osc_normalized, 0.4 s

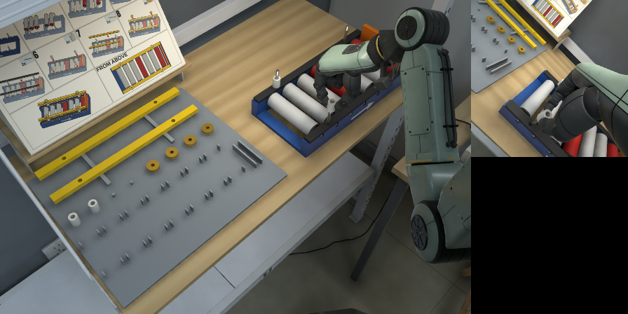R 479 85 132, 0 -1 -100, 68 73 -1, 4, tips 20 39 148, 22 71 150, 8 54 76, -13 52 67. Base. Camera -195 378 855, 60 -7 -80, -12 -99 -1

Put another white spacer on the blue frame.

[0.002, 0.000, -0.055, 0.000, 0.000, 0.000, 1.00, 0.000, 0.000, 0.000, 0.000, 0.000, 0.000, 0.000, 0.000, 0.000, 0.000, 0.000, 0.000, 0.000, 0.000, 0.000]
